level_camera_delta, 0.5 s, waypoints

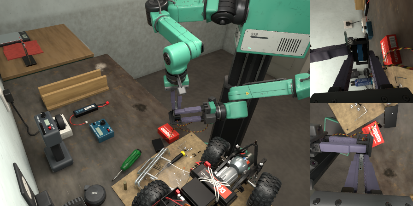R 93 568 670, 9 99 13, -99 10 -5, 10. L 101 604 650, -99 11 -7, 11 99 2, 34. Camera 699, 2 64 77, 100 -2 0

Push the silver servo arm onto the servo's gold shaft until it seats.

R500508501500500500490 L499494500500500500490
